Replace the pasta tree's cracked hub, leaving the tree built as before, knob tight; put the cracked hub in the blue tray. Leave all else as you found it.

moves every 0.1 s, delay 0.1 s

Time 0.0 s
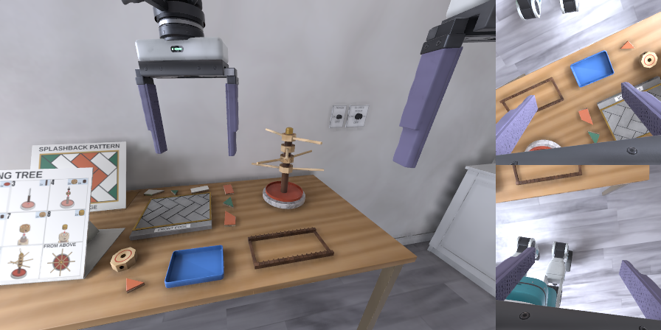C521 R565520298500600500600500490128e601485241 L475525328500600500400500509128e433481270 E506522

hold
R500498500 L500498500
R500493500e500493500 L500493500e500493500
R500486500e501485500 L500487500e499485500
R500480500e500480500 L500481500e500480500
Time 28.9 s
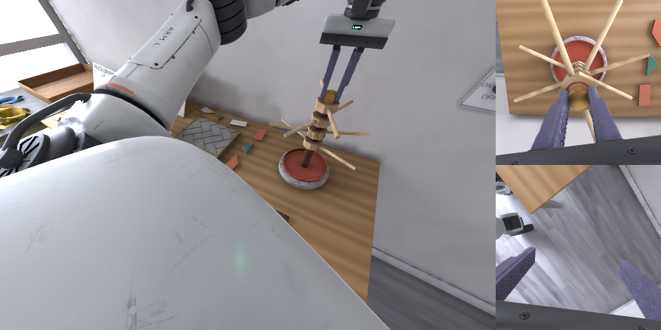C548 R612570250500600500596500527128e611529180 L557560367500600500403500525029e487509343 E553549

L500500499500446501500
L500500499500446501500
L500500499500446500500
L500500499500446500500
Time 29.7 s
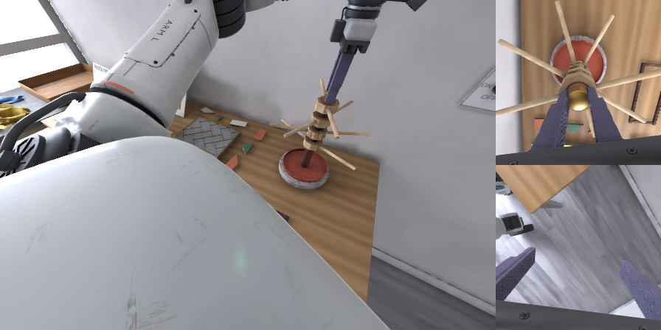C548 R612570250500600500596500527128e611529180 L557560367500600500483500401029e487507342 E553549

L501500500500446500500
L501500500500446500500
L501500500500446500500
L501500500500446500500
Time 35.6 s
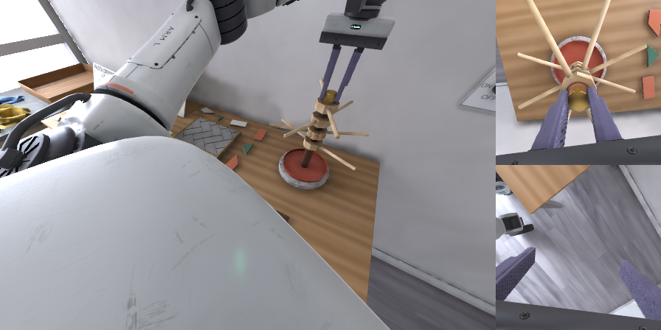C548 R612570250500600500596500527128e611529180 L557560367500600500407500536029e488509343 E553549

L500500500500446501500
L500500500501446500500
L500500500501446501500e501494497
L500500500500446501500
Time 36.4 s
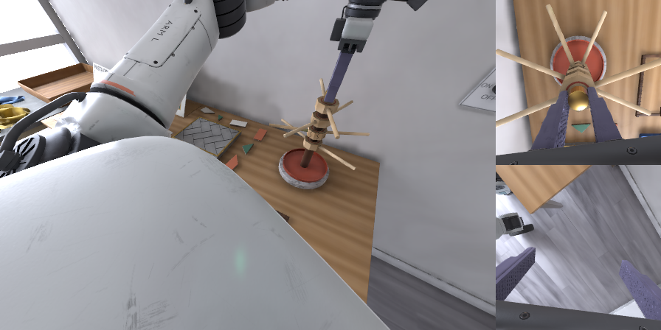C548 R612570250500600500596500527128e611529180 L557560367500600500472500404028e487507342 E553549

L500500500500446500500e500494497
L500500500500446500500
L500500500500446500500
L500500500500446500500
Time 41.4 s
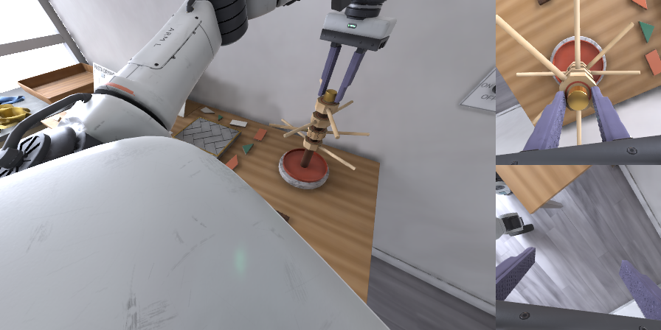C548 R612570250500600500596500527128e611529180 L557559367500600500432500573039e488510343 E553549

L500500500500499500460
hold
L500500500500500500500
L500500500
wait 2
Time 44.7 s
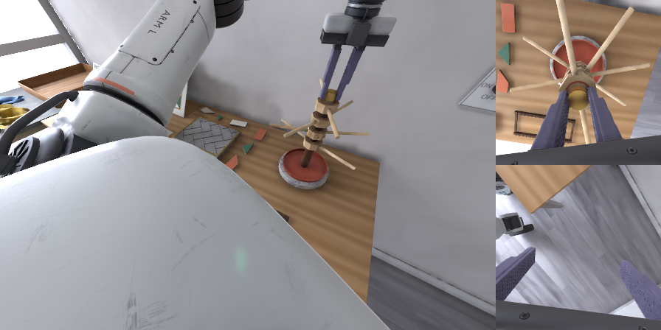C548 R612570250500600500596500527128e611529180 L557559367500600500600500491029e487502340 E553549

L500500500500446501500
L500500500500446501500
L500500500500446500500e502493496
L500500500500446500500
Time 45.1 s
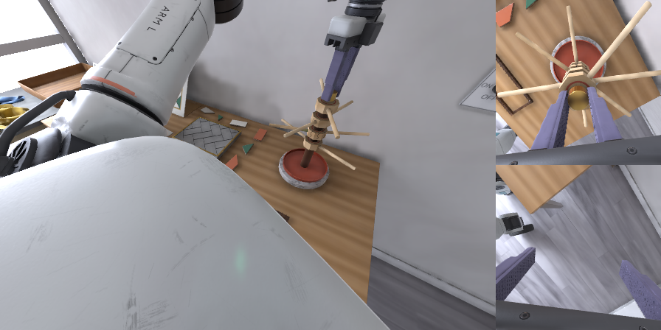C548 R612570250500600500596500527128e611529180 L557559367500600500574500567029e488501339 E553549

L500500500500449501511
L500500500500468500500
hold
hold
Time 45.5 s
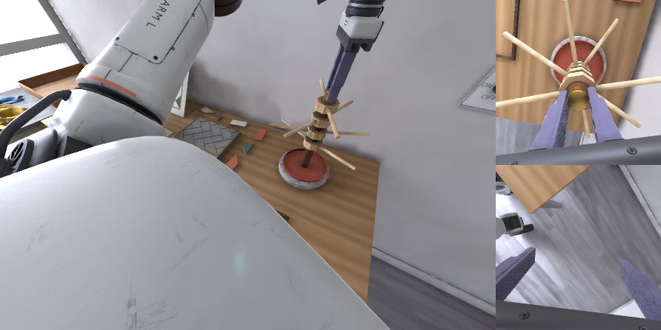C548 R612570250500600500596500527128e611529180 L557559367500600500515500599029e488499337 E553549

hold
hold
L500500500500522501500
L500500500500544501500
L500501500500551500500
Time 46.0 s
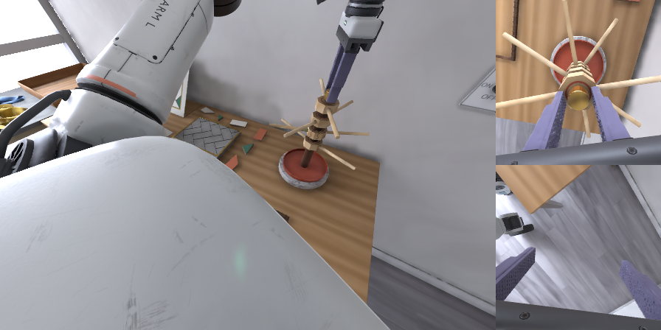C548 R612570250500600500596500527128e611529180 L557559367500600500527500596040e488499338 E553549

L500500501500551500500
L500500500499551500500
L500500500499551500500
L499501501500551500500e497501501
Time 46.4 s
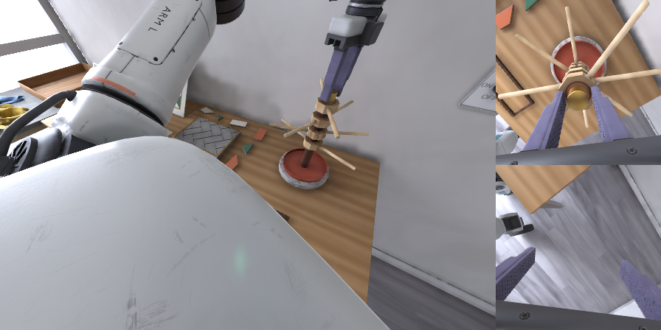C548 R612570250500600500596500527128e611529180 L557559367499600500587501549040e488502339 E553549

L499500500500551500500
L500499500500551499500
L501500500500551500500
L500500500500551500500
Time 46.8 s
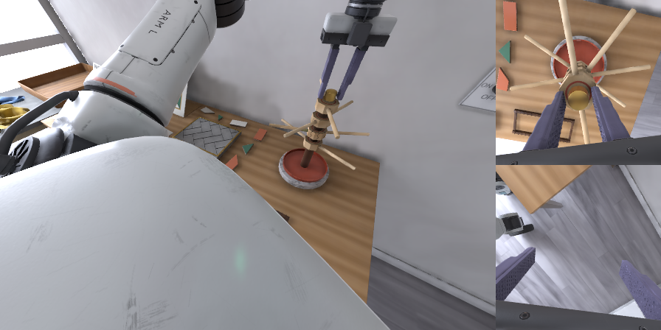C548 R612570250500600500596500527128e611529180 L557559367500600500596500473040e487503340 E553549

L500500500500551500500
L500500500500552500500
L500500500500552500500
L500500500499551500500
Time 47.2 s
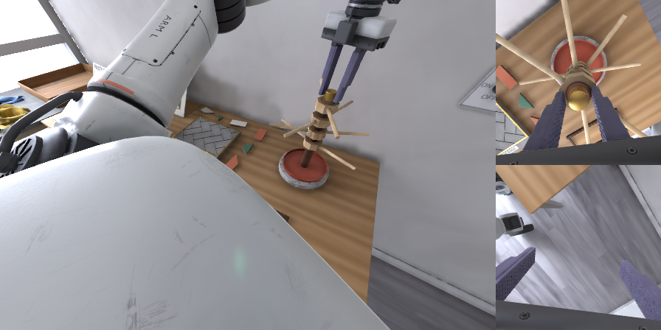C548 R612570250500600500596500527128e611529180 L557559367500600500549501413040e488505341 E553549

L500501500499551500500e501501500
L500501500500551500500
L500499500500551500500
L500500500500551500500
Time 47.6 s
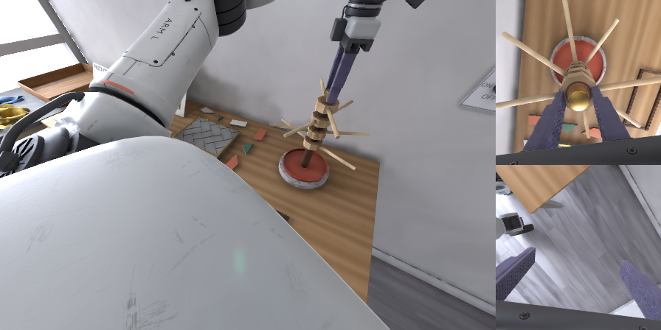C548 R612570250500600500596500527128e611529180 L557559367500600500473500404040e488506341 E553549

L500500500500551500500
L500500500500551500500
L500500500500548500500
L500500500500530500500
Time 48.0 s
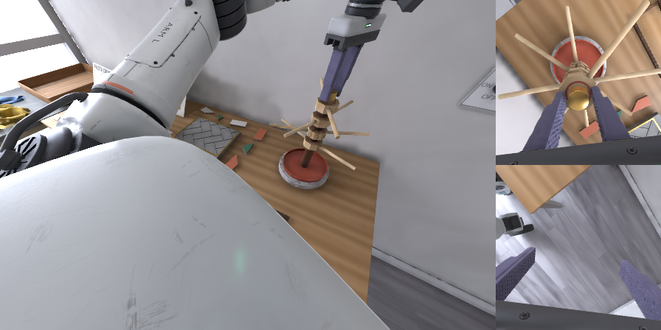C548 R612570250500600500596500527128e611529180 L557559367500600500413500451040e488508342 E553549

L500500500
hold
L500500500500500500460
hold
hold
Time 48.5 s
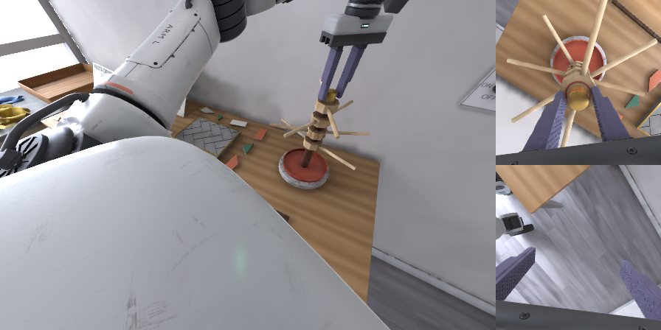C548 R612570250500600500596500527128e611529180 L557559367500600500403500476040e487508343 E553549

hold
hold
hold
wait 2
L500500500500478500500
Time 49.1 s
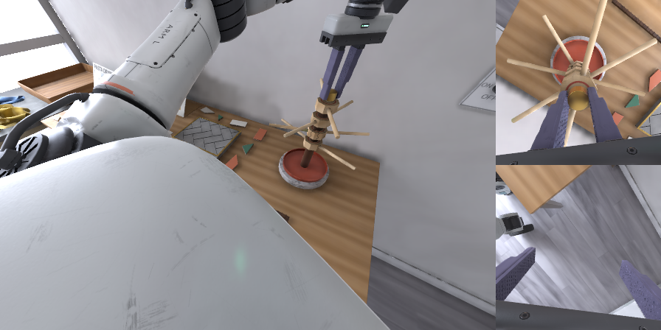C548 R612570250500600500596500527128e611529180 L557559367500600500403500476029e487508343 E553549

L500500500499456500500
L500500500500449500500e501494498
L500500500500449500500
L500500500500449500500
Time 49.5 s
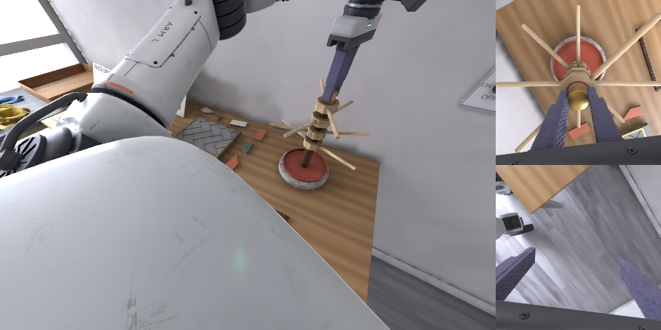C548 R612570250500600500596500527128e611529180 L557559367500600500435500424029e488507342 E553549

L500500500500448501500
L501500500500448501500
L501500500500449500500
L501500500500449500500e500494497
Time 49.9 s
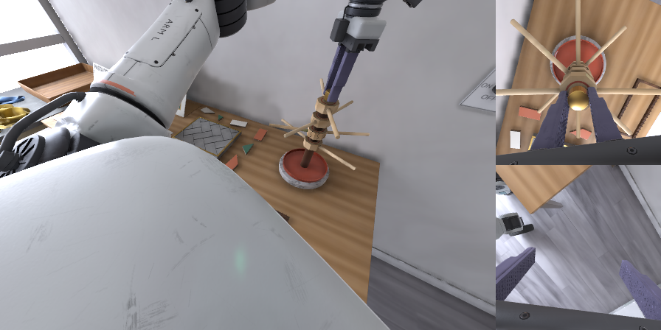C548 R612570250500600500596500527128e611529180 L557559367499600500509500400029e488506342 E553549

L500500500500449500500
L501500500500449500500
L501500500500448500500
L501500500501448500500
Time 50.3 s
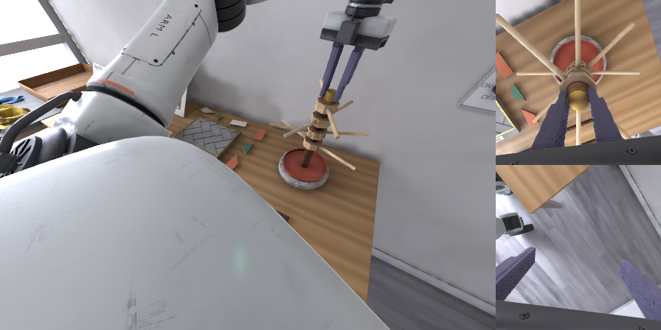C548 R612570250500600500596500527128e611529180 L557559367500600499577500436029e488504341 E553549

L500500500501449500500
L500500500500449500500
L500500500500449501500
L500500500500449501500e502493495
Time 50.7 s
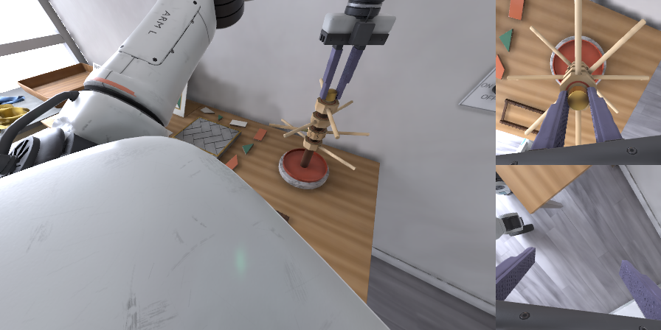C548 R612570250500600500596500527128e611529180 L557559367500600500600500509029e487503340 E553549

L500500500500448501500
L500499500500448501500
L500498500500449501500
L500497500500449501500
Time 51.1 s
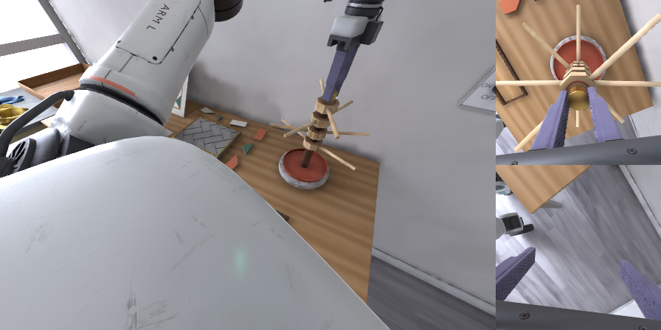C548 R612570250500600500596500527128e611529180 L557559367500600500564500577029e488500339 E553549

L500497500500452500500
L500498500500470500500
hold
hold
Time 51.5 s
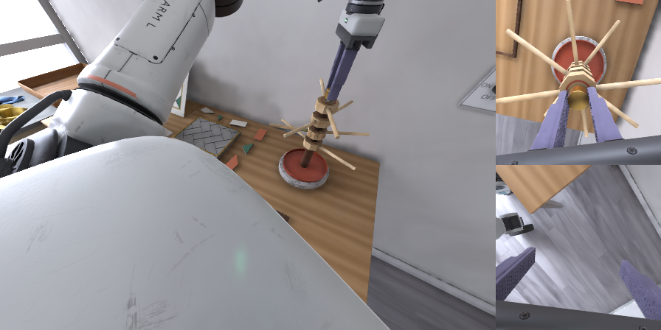C548 R612570250500600500596500527128e611529180 L557558367500600500514500599029e488499337 E553549

hold
L499489500
L498480499501501500500
L491482497501503500500
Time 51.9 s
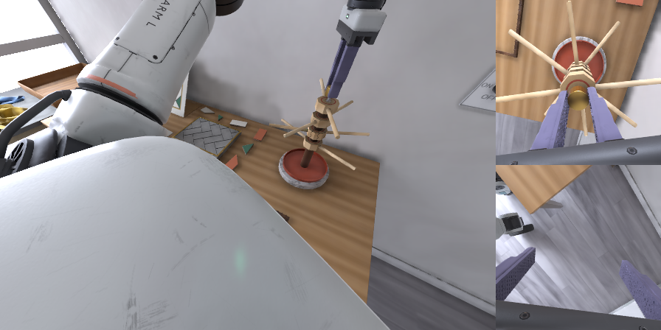C548 R612570250500600500596500527128e611529180 L557555367500600500513500599029e489498337 E553549

L481492495500506500500
L468509494499509500500
L460527492499511500500e450501515
L457538490499512500500e449511517
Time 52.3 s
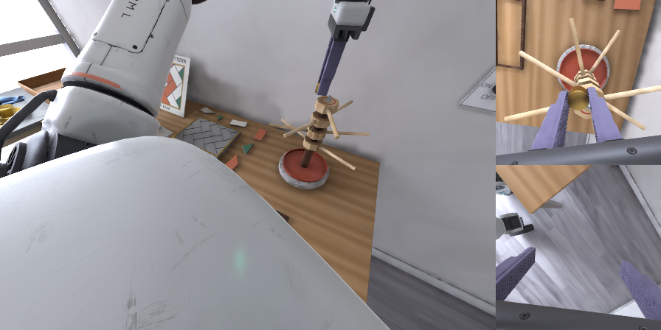C548 R612570250500600500596500527128e611529180 L546556364500600500524500597029e478496339 E553549

L459541489499513501500e452523518
L461543490499513501500
L462544490499513500500e459533513
L462545490500513500500e460534509
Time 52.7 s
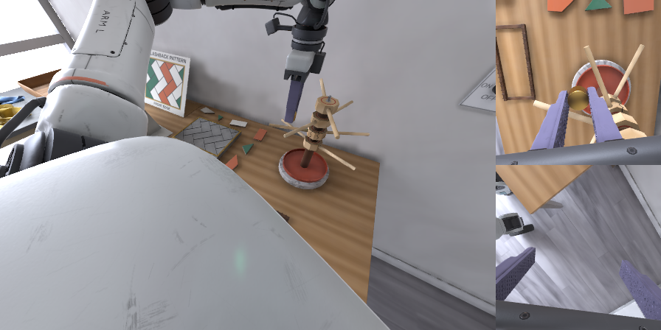C548 R612570250500600500596500527128e611529180 L528574360500600500543500590029e457504346 E553549

L463545491500513501500e463536506
L464546492499513501500
L465547492499513500500
L467548492500513500500e467530495
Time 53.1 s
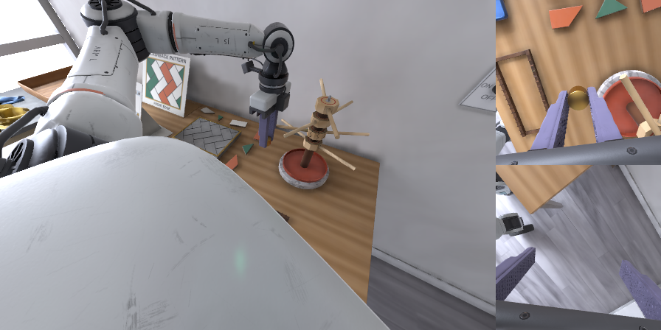C548 R612570250500600500596500527128e611529180 L512595356500600500560500580029e440519349 E553549

L468548492500513500500e470529493
L470548493500512501500e475525493
L474546494500511501500
L482537496500509500500
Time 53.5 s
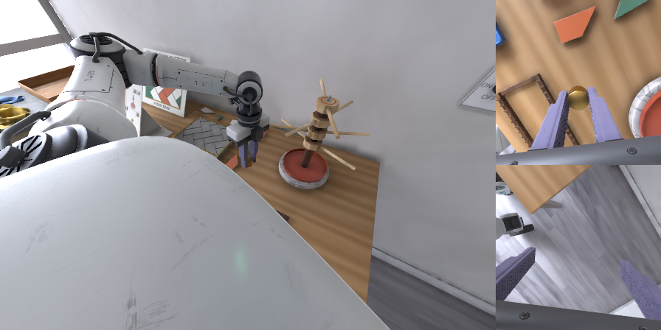C548 R612570250500600500596500527128e611530180 L499617352499600500574500567029e427532346 E553549

L490526497500506500500
L496513499500503500500
hold
hold
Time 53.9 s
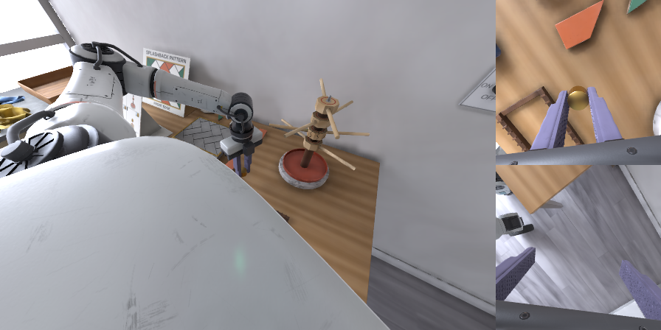C548 R612570250500600500596500527128e611530180 L495627351500600500580500561029e424535345 E553549

hold
L500509500
L500519500
L500522500
L500521500
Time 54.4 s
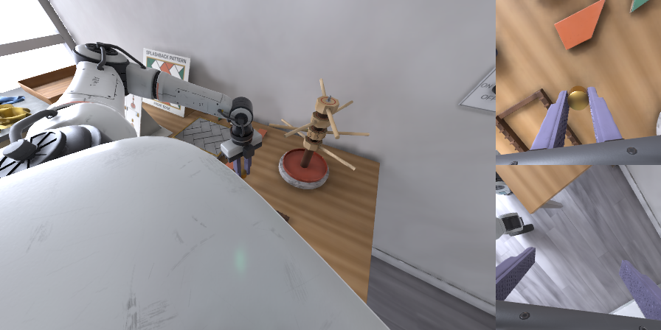C548 R612570250500600500596500527128e611530180 L495631351499600500579501561029e425535345 E553549

Re500499500 L500516500e503507501
L500511499500500499523
L500505500
hold
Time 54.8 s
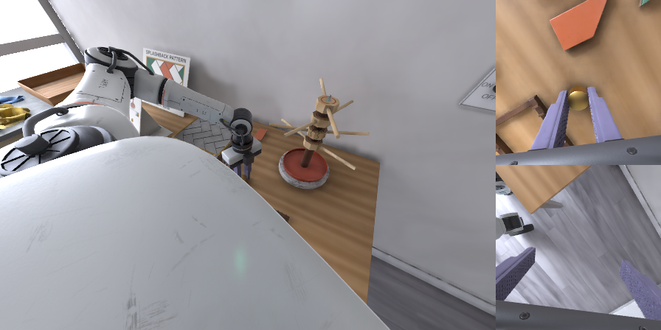C548 R612570250500600500596500527128e611529180 L495638351500600500579500561029e427537346 E553549

hold
hold
hold
hold
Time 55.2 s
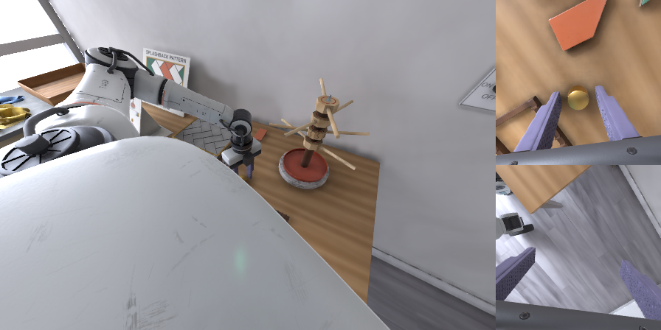C548 R612570250500600500596500527128e611529180 L495638351500600500579500561052e427537346 E553549

hold
L500486500
L500470500500501500503
L501458500500506500500
L501450500500512501506
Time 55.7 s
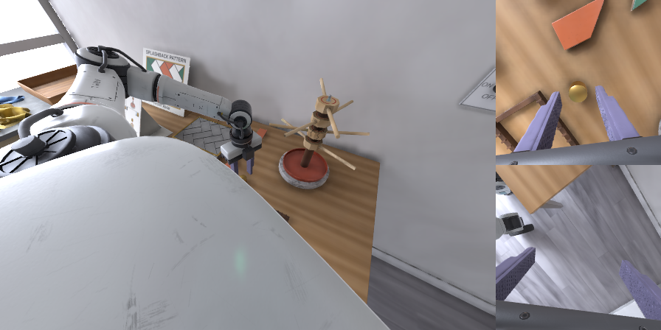C548 R612570250500600500596500527128e611529180 L495629351500600500580500559052e425537345 E553549

L504443500500519501500
L507440501500524501504
L512440503500526501500
L517441504499527500504
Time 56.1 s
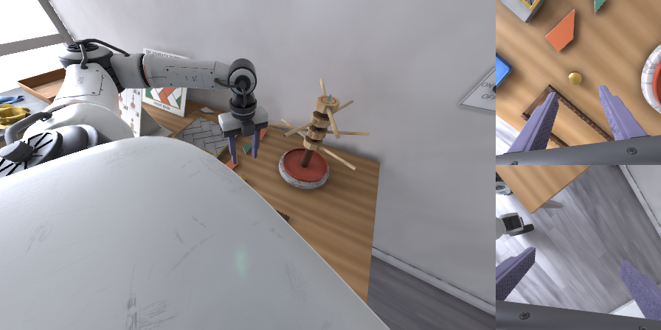C548 R612570250500600500596500527128e611529180 L497604352500600501595500533062e422534344 E553549

L522442505499527500500e526480510
L528444506500527501503e531474511
L534449507500526501500
L540454509500526500503
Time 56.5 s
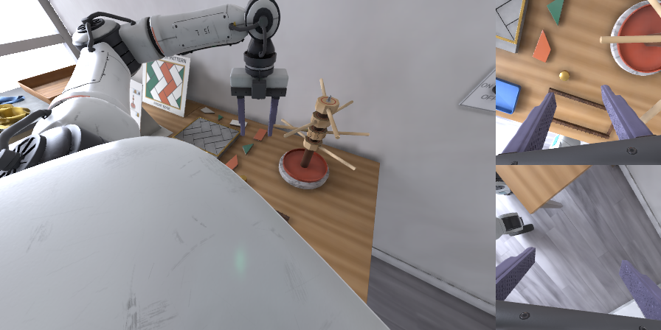C548 R612570250500600500596500527128e611529180 L508579355500600500600500492069e432526348 E553549

L545459511500526500500
L549464511500526500500
L553471512500526500500
L555477513501526499500
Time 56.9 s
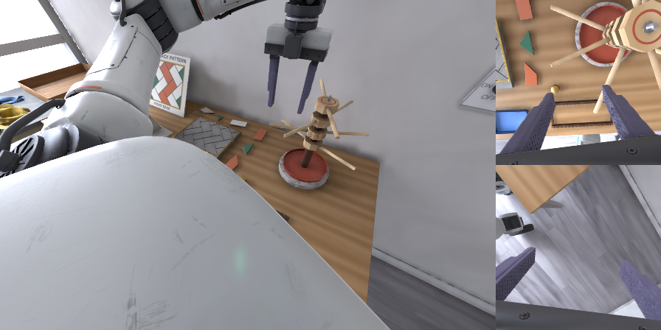C548 R612570250500600500596500527128e611529180 L528562359499600499589500454072e454516350 E553549

L556484514501525499500
L554490513501524499500
L543495511501518499500
L529499508501512499500
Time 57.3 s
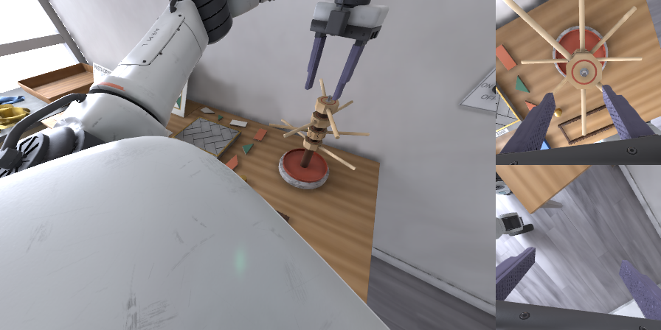C548 R612570250500600500596500527128e611529180 L551555365499600499566500424072e480510346 E553549

L514500505501506499500
L504501503
hold
L500501501501500500500
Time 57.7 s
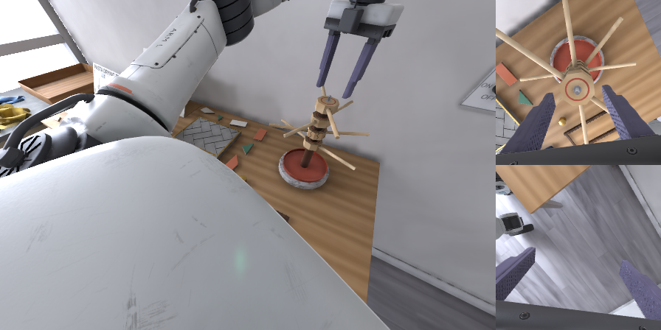C548 R612570250500600500596500527128e611529180 L557555366500600499559500420072e490510342 E553549

L500502501
L500509501
L499518501
L499524501e491506505
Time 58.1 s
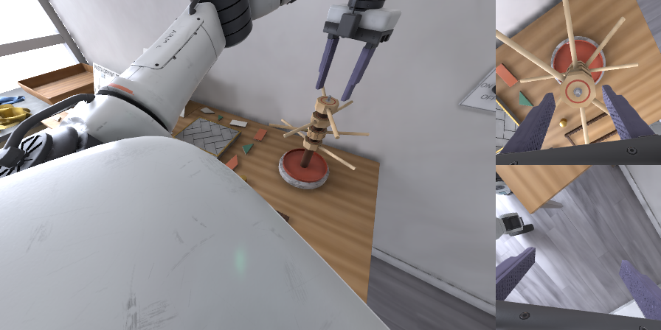C548 R612570250500600500596500527128e611529180 L557558367500600500559500419072e489511343 E553549

L500526500e492507505
L500526500e493511506
L500526500
L500524500
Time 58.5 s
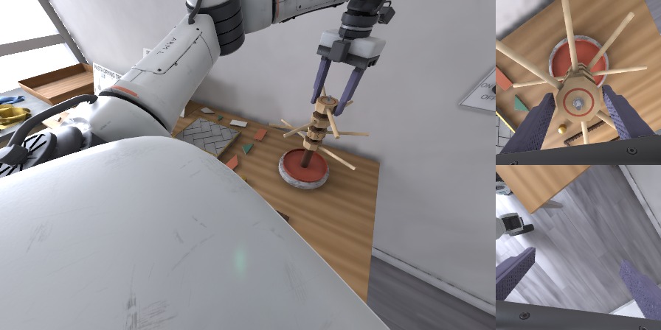C548 R612570250500600500596500527128e611529180 L557569367499600500559500419072e486515345 E553549

L500522500
L500517500
L500512500
hold
